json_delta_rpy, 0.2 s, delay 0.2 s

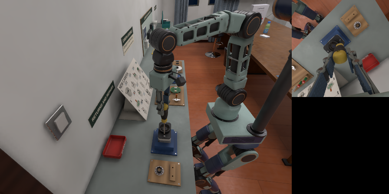R 407 185 304, -1 0 -100, 56 83 0, 31. Base. Camera 438 657 731, 7 -79 -61, -100 -3 -7

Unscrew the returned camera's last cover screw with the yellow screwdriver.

{"arm": {"position": {"x": -1.8, "y": -0.5, "z": -1.4}, "rotation": {"roll": -0.3, "pitch": 0.0, "yaw": -24.4}, "grip": 0.00}}
